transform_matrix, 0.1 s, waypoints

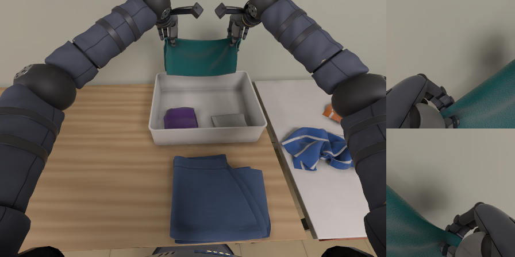R 770 -149 1096, 22 0 -98, 97 11 22, 1, tips 19 42 123, 23 59 126, 4 57 125, -13 51 122, -28 53 109. L 763 71 1098, 22 1 -98, -97 5 -22, 4, tips 15 -42 123, 20 -61 126, 4 -60 126, -13 -53 122, -27 -54 109. Base. Head 0 53. Camera 125 -1 1409, 61 0 -80, 0 -100 0
right matrix: -0.109 0.970 0.216 0.770 0.994 0.111 0.003 -0.149 -0.021 0.215 -0.976 1.096; gripper: 0.001; thumb: 0.019 0.042 0.123; index: 0.023 0.059 0.126; middle: 0.004 0.057 0.125; ring: -0.013 0.051 0.122; little: -0.028 0.053 0.109
left matrix: -0.046 -0.974 0.221 0.763 -0.999 0.049 0.008 0.071 -0.018 -0.221 -0.975 1.098; gripper: 0.004; thumb: 0.015 -0.042 0.123; index: 0.020 -0.061 0.126; middle: 0.004 -0.060 0.126; ring: -0.013 -0.053 0.122; little: -0.027 -0.054 0.109
base: 0.000 0.000 0.000
head: -0.001 0.920

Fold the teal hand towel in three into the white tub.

right matrix: -0.107 0.976 0.188 0.784 0.994 0.109 0.003 -0.151 -0.017 0.187 -0.982 1.088; gripper: 0.000; thumb: 0.019 0.066 0.110; index: 0.020 0.040 0.119; middle: 0.005 0.049 0.121
left matrix: -0.052 -0.981 0.186 0.777 -0.999 0.054 0.006 0.069 -0.016 -0.186 -0.982 1.090; gripper: 0.000; thumb: 0.019 -0.068 0.110; index: 0.020 -0.041 0.119; middle: 0.005 -0.051 0.122; ring: -0.013 -0.052 0.122
base: 0.000 0.000 0.001
head: -0.001 0.922
